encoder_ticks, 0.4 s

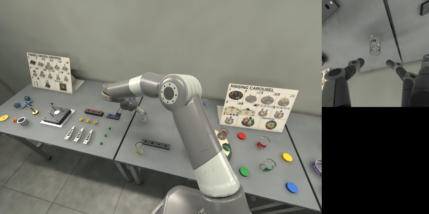R joints -33 54 35 78 -88 80 6, 568 470 157, 45 -22 -87, 49 87 3, 61, tips 0 -43 176, 30 124 157, 0 41 178, -30 125 157. Torso joints 748. Base. Camera 16 177 855, 64 17 -75, 25 -97 0
1673,2661,2443,2936,1049,2957,2115,61,0,-43,176,30,124,157,0,41,178,-30,125,157,748,0,0,2048

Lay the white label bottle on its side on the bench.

1678,2707,2424,2932,1033,2903,2146,50,0,-38,176,30,124,157,0,35,178,-30,125,157,748,0,0,2048
